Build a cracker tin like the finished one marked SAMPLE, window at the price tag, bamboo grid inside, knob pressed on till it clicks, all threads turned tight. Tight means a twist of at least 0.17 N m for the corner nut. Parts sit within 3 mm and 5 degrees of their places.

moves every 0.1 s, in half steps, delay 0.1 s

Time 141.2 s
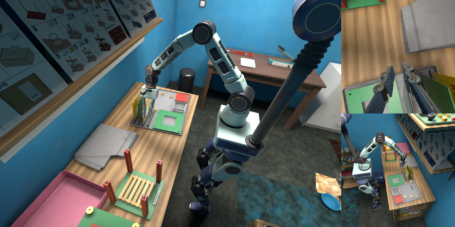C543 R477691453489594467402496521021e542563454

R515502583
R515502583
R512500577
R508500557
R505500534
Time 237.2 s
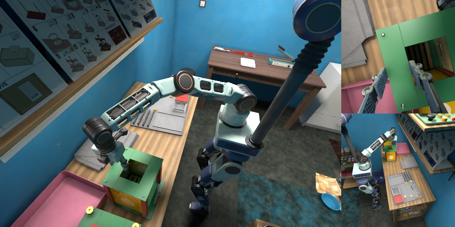C543 R455672351505598520595502468053e516596397

hold
hold
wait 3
R496498502
R496500502
R498500501500500500500
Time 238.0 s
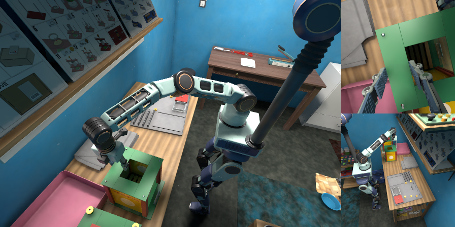C543 R455672351505598519595501468053e516596397

R500500500
hold
R501502502
R500502504
hold
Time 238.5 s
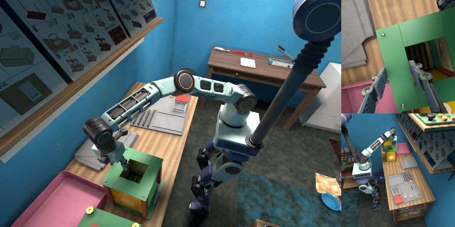C543 R455672351505598519595502468053e516596397

R499504503
R499506503
hold
hold
R499508503
R499510503
hold
R498500501
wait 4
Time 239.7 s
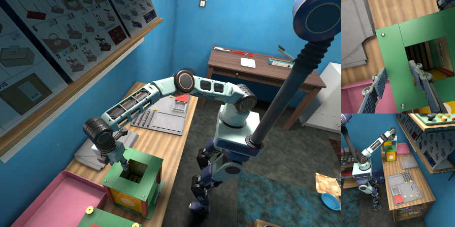C543 R455672351505598519595502468053e516596397

hold
hold
R496500502
R498502501
R500502500
hold
R501504502
R500504504
hold
R499506503
R499508503
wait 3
R499510503
R499512503
hold
R497500499
R498500501
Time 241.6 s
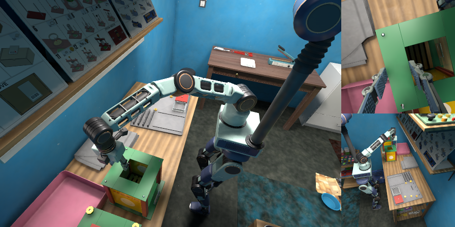C543 R455672351505598519595502468053e516596397

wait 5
R496502502
R498502501
R500502500
R501502502
R502504504
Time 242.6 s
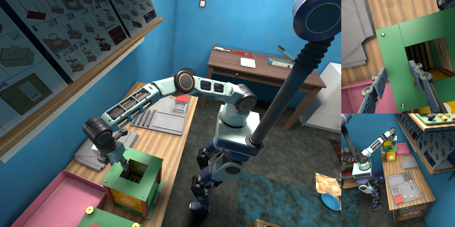C543 R455672351505598519595502468053e516596397

R500504504
hold
R499506503
R499508503
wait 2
R500504500
R502498499
hold
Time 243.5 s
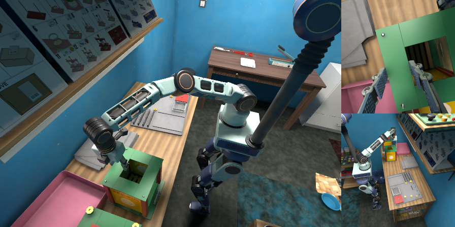C543 R455672351505598519595502468053e516595397

R502498499
R502500499
R502504499
R502506499
R502510499
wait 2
R502506499
R502500499
hold
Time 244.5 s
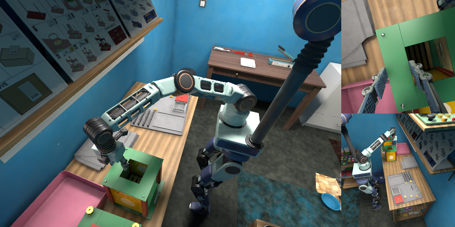C543 R455672351505598520595502468053e516595397

R501500497
hold
R502498499
hold
hold
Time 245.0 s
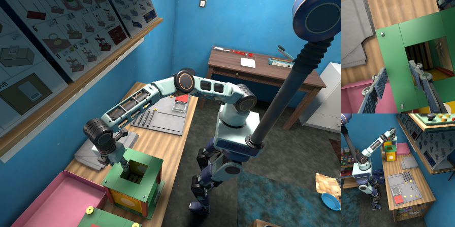C543 R455673351505598520595502468053e516596396

R500500500
hold
hold
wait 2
R500502500500500500516
hold
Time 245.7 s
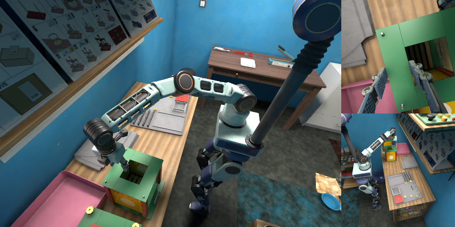C543 R455673351504598520595502468053e516596396

hold
hold
hold
hold
hold
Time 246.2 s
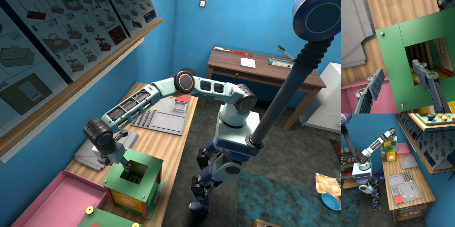C543 R455673351505598520595502468070e516596396

hold
hold
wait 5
R501478511
R504458528
R512466569498500501500
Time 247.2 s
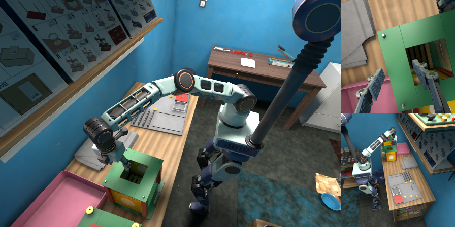C543 R455669353504598520595502468070e517592399

R521490607496502500500
R525500630496502500500e519434628
R526504632496502500500e528446619
R524512628e534456605
R524520624497502499467e535466595
